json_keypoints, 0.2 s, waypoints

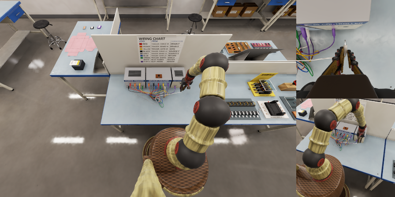R 637 -179 115, 4 1 -100, 1 -100 -1, 11. Base. Head 0 63. Camera 42 187 1086, 45 0 -89, 0 -100 0
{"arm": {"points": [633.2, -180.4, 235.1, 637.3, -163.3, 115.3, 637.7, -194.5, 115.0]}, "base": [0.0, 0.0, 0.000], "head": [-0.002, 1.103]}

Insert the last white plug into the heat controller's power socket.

{"arm": {"points": [656.5, -181.6, 225.0, 661.2, -172.1, 105.0, 661.4, -192.2, 105.1]}}
